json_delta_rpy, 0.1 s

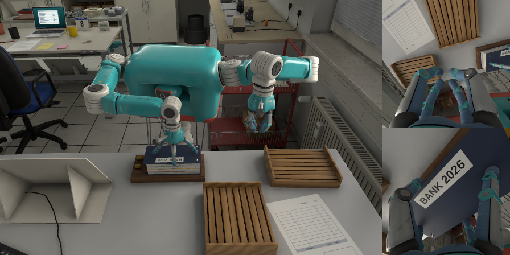R 375 77 837, -1 1 -100, -98 -19 0, 109, tips 0 -61 124, 88 0 116, 0 60 124, -83 0 118. L 439 382 1044, 0 0 -100, 65 -76 0, 18, tips 0 16 123, 16 0 123, 0 -16 123, -15 0 123. Base. Camera 1230 325 1583, -80 -17 -57, -19 98 -2

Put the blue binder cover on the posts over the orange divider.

{"right": {"position": {"x": -0.2, "y": 0.0, "z": 1.7}, "grip": 0.75, "thumb": {"thumb_x": 0.0, "thumb_y": -7.6, "thumb_z": -0.5}, "index": {"index_x": 2.7, "index_y": 0.0, "index_z": -1.5}, "middle": {"middle_x": 0.0, "middle_y": 10.5, "middle_z": 0.2}, "ring": {"ring_x": -2.6, "ring_y": 0.0, "ring_z": -1.0}}, "left": {"grip": 0.25, "thumb": {"thumb_x": 0.0, "thumb_y": 4.0, "thumb_z": 0.0}, "index": {"index_x": 3.6, "index_y": 0.0, "index_z": 0.0}, "middle": {"middle_x": 0.0, "middle_y": -3.6, "middle_z": 0.0}, "ring": {"ring_x": -4.1, "ring_y": 0.0, "ring_z": 0.0}}}
